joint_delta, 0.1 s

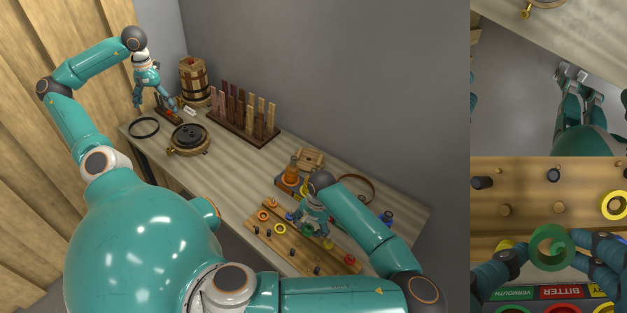R joints 84 72 -70 121 90 -85 -21, 399 -212 930, 1 0 -100, 0 100 0, 32, tips 0 -23 145, 12 26 146, -12 25 146. L joints 123 111 -79 116 -60 110 -29, 306 399 1173, 0 0 -100, 42 -91 0, 126, tips 0 75 145, 12 -74 147, -12 -74 147. Torso joints 467. Base. Camera -46 -370 1726, 47 51 -72, 70 -72 -5

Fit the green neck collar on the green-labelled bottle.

R548512518434558465434485t500516495i500486496m500486496 L503501503499501503501500 T499 B500500500
